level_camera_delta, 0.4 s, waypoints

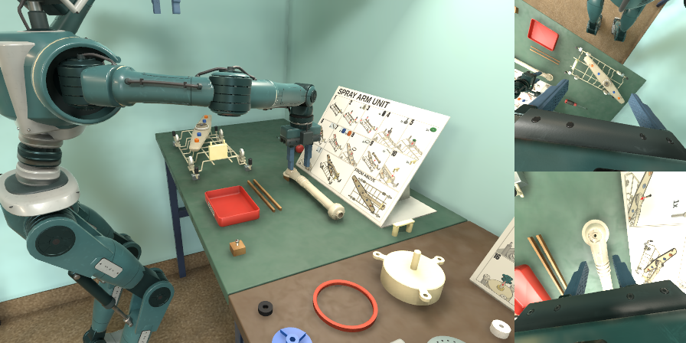R 127 397 915, 0 100 0, 92 0 39, 45. L -264 -27 1060, -1 100 1, -65 -2 76, 110. Base. Camera 466, 0 42 91, 100 0 0

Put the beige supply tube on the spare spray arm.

R500504500500500500500 L500500500 B500500500
